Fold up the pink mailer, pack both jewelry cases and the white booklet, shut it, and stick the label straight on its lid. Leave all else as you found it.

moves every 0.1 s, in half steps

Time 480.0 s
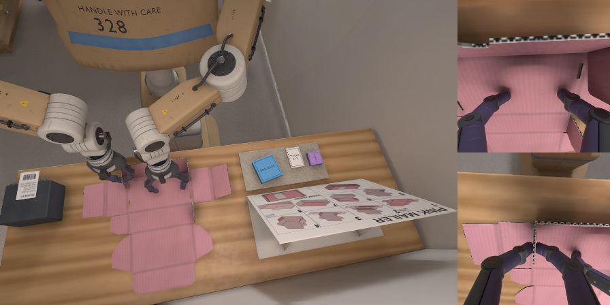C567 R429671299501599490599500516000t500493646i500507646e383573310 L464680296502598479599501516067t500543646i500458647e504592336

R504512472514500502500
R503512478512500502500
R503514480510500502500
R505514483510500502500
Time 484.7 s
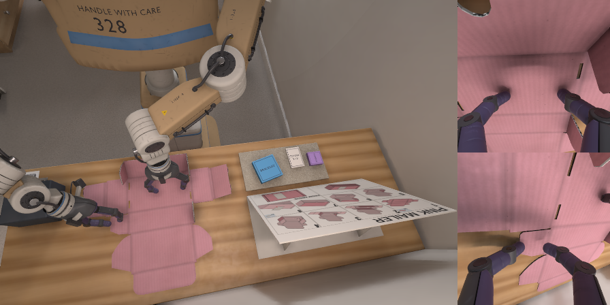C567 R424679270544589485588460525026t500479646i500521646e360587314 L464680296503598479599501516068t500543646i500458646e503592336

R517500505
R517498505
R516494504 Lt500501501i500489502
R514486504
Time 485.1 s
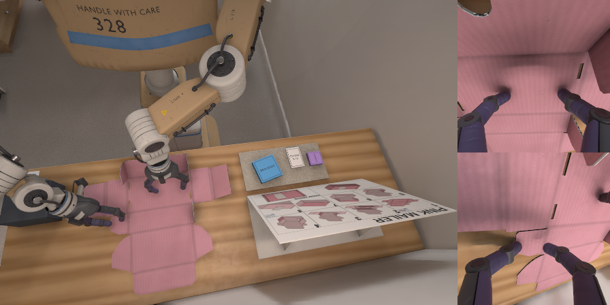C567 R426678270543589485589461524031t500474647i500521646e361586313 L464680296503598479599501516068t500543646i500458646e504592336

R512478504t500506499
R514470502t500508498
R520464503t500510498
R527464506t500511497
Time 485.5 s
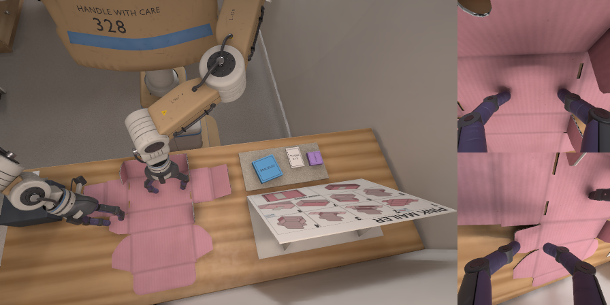C567 R427673271543589485589461524032t500472647i500521646e361583313 L464680296503598479599501516068t500543646i500458646e504592336

R535466507t500513497
R521474505t500513497
R494486501t500513497
R466508497 Lt500501501
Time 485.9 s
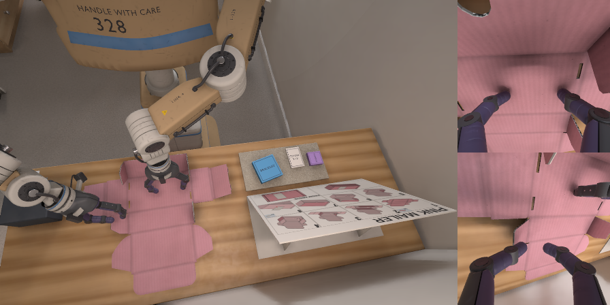C567 R429668271543589485589461525020t500484644i500521646e361581313 L464680296503598479599501516068t500542646i500457647e504592336

R458524496t500497501 Li500489502
R470538497t500493502
R490544498t500493502
R508538501e519520495
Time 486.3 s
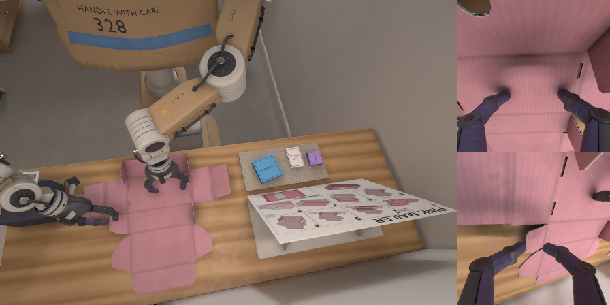C567 R423675270544589485588460525024t500480646i500521646e358585314 L464680296503598479599501516068t500542646i500458647e504592336

R516522502
R520506503 Li500489501
R519498505
R521486505
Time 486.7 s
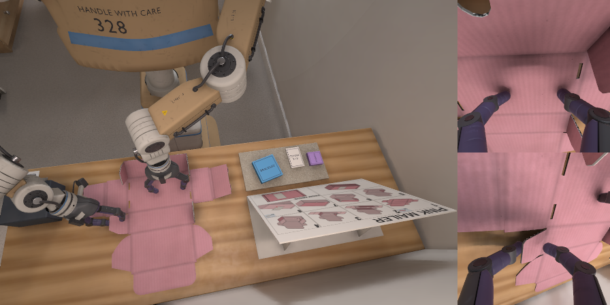C567 R426678270544589485588460525026t500479646i500521646e361586313 L464680296503598479599501516068t500542646i500458647e504592336

R527470506
R536464505 Lt500502500
R547468509
R555478508
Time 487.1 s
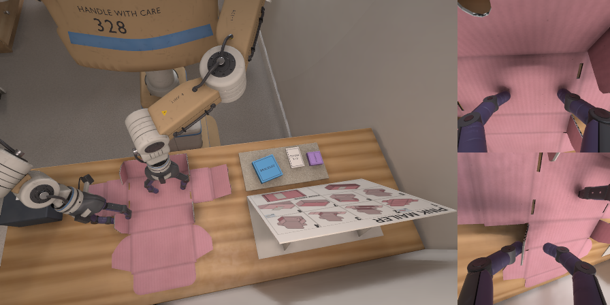C567 R433673272544588485588460525027t500477646i500521646e364583312 L464680296503598479599501516068t500543646i500458646e504592336

R555492510
R549506510t500502499
R543516509
R533520507t500502499
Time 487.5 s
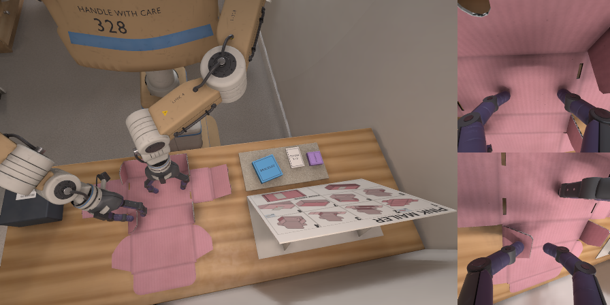C567 R443673273544589485588460525027t500478646i500521646e372585311 L464680296502598479599501516068t500542646i500458646e504592336

R523522506
R514518504 Lt500502501
R506510501t500501500 Li500490502
hold
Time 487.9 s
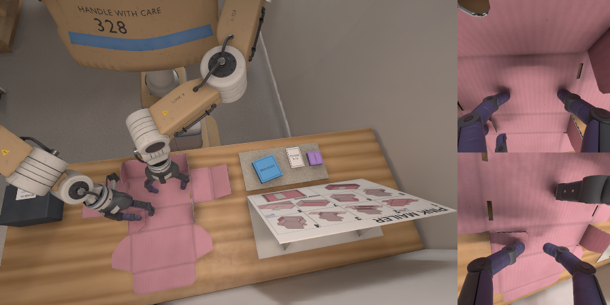C567 R447677274544589485588460525025t500479645i500521646e376588311 L464680296502598479599501516068t500542646i500458646e504592336

Rt500500501
R494488501
R480472499t500499501
R471468492497502508500
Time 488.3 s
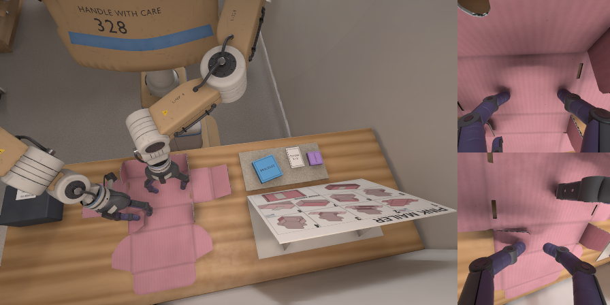C567 R445675274544589485588460525025t500480646i500521646e374586311 L464680296502598479599501516068t500542646i500458646e504592336

R472482488493506521500t500498500e517466495
R478498486491510531500 Lt500502501
R478504485488512537500t500499500
R476504482488510537500
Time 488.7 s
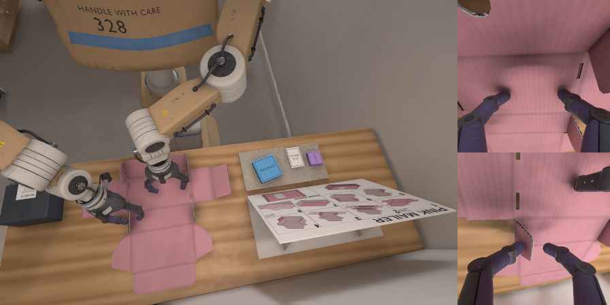C567 R439673270525594477596479521027t500478646i500521646e380581310 L464680296502598479599501516068t500543646i500458646e504592336

R476504482488510537500
R484502487490508529500
R493500495494506515500
R498498500
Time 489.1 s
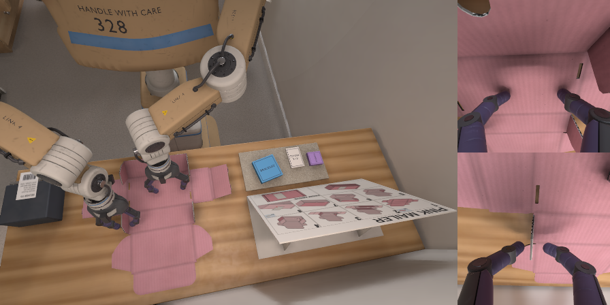C567 R435674267506595470599499517026t500478646i500521646e390580311 L464680296502598479599501516068t500542646i500458646e503592336

hold
hold
Rt500501500i500499500
Rt500505500i500496500
Rt500505500
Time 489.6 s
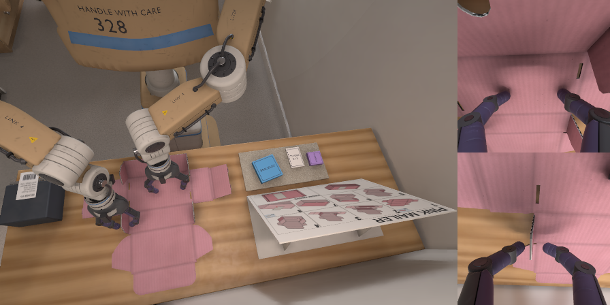C567 R435674267505595470599500516024t500480646i500520646e390580311 L464680296502598479599501516068t500542646i500458646e503592336

Rt500505500i500496500
Rt500505500i500496500
Rt500505500i500496500
Rt500505500i500496500
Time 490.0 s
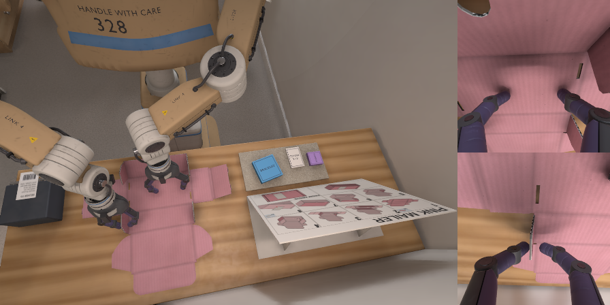C567 R435674267505595470599500516012t500487646i500515646e390580311 L464680296502598479599501516068t500542646i500458646e504592336

Rt500505500i500496500 Li500491502
Rt500505500i500496500
Rt500505500i500496500
Rt500505500i500495500
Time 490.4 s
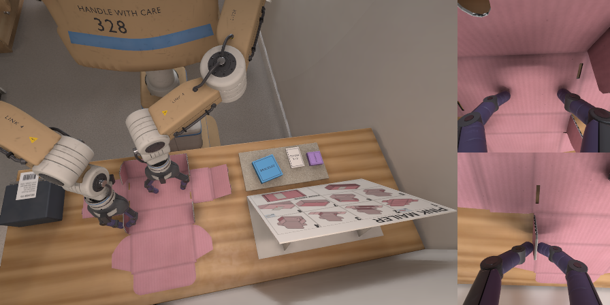C567 R435674267505595470599500516002t500492646i500511646e390580311 L464680296502598479599501516068t500542646i500458647e504592336

Rt500501500i500495500
Rt500503498i500496498
Rt500508495i500489494
Rt500514493i500483491
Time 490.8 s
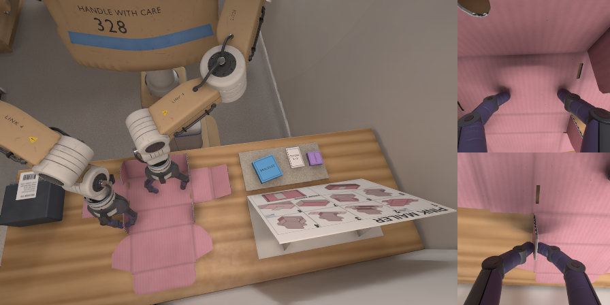C567 R434674267505595470599500516000t500494646i500509646e390580311 L464680296502598479599501516068t500542646i500458647e503592336

Ri500482491
hold
hold
hold
R500496502
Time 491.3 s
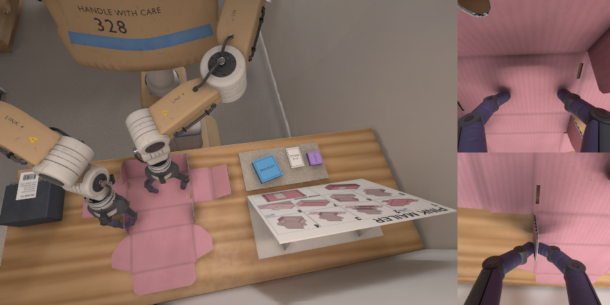C567 R434674267505595470599500516000t500495645i500509646e390580311 L464680296502598479599501516068t500543646i500458647e504592336

R498490510496500501500
R497484520490500500500
R496480528488500498500
R497480534486500498500
